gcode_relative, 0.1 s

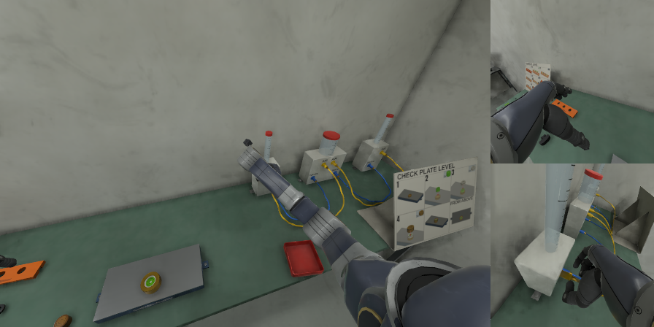R 645 -291 134, 33 1 -94, 1 -100 -1, 17, tips 16 24 107, 17 69 107, 7 43 70, -10 40 62, -22 40 55. L 441 421 313, 47 -12 -87, -62 -75 -23, 96, tips 15 12 123, 21 -106 124, 4 -106 125, -13 -107 122, -28 -104 102. Base. Camera 117 -25 665, 76 -24 -61, -30 -95 0

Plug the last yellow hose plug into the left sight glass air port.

T1 G91 G1 X-7.3 Y-0.5 Z15.7 A0.9 B0.6 C3.6 S17.3
